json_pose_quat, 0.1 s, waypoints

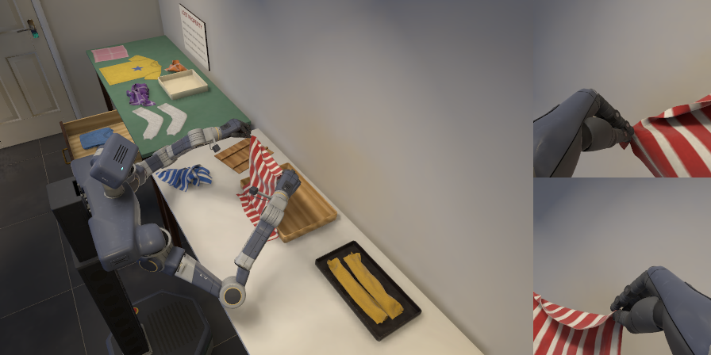R 645 -146 1170, 44 77 -46, 70 3 72, 0, tips 14 41 125, 23 49 125, 4 48 126, -13 47 122, -28 49 110. L 645 164 1171, 75 -4 -66, -65 3 -76, 0, tips 14 -43 125, 23 -47 125, 3 -55 127, -13 -47 122, -27 -48 109. Base. Camera 8 -1096 2159, 38 65 -66, 87 -50 0
{"right": {"position": [0.645, -0.146, 1.170], "rotation": [0.027, -0.465, -0.718, -0.517], "gripper": 0.000, "thumb": [0.014, 0.041, 0.125], "index": [0.023, 0.049, 0.125], "middle": [0.004, 0.048, 0.126], "ring": [-0.013, 0.047, 0.122], "little": [-0.028, 0.049, 0.110]}, "left": {"position": [0.645, 0.164, 1.171], "rotation": [0.287, -0.627, 0.659, -0.300], "gripper": 0.000, "thumb": [0.014, -0.043, 0.125], "index": [0.023, -0.047, 0.125], "middle": [0.003, -0.055, 0.127], "ring": [-0.013, -0.047, 0.122], "little": [-0.027, -0.048, 0.109]}, "base": [0.000, 0.000, 0.000]}

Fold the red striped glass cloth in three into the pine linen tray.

{"right": {"position": [0.656, -0.146, 1.154], "rotation": [0.006, -0.451, -0.718, -0.530], "thumb": [0.016, 0.060, 0.117], "index": [0.020, 0.040, 0.121], "middle": [0.004, 0.042, 0.123]}, "left": {"position": [0.655, 0.163, 1.155], "rotation": [0.295, -0.623, 0.656, -0.308], "thumb": [0.017, -0.065, 0.118], "index": [0.020, -0.037, 0.121], "middle": [0.004, -0.045, 0.122]}}
